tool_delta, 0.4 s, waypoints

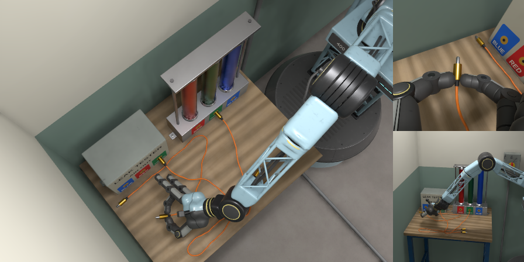R -101 1371 121, -78 62 -7, -15 -9 98, 7, tips 0 -18 159, 30 126 156, 0 13 160, -30 125 157. Base. Camera 1448, 0 96 29, 100 0 0

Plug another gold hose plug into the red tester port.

R494536501461487540493t500524483i500500500m500467474r500502499 B500500500
